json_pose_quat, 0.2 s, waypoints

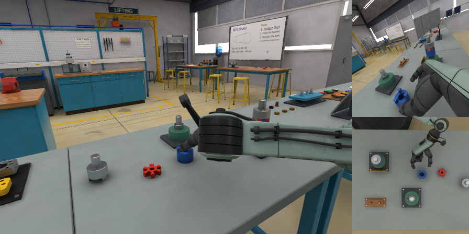R 402 487 78, 71 37 -60, 46 -89 0, 47, tips 19 11 149, 19 101 150, 8 53 90, -14 48 80. Camera -106 624 336, 94 -15 -31, -17 -99 -4
{"arm": {"position": [0.402, 0.487, 0.078], "rotation": [0.105, -0.870, -0.212, -0.432], "gripper": 0.047, "thumb": [0.019, 0.011, 0.149], "index": [0.019, 0.101, 0.150], "middle": [0.008, 0.053, 0.090], "ring": [-0.014, 0.048, 0.080]}}

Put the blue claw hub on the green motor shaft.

{"arm": {"position": [0.398, 0.486, 0.075], "rotation": [0.095, -0.877, -0.193, -0.430], "index": [0.020, 0.102, 0.150], "middle": [0.008, 0.052, 0.089], "ring": [-0.014, 0.049, 0.080]}}
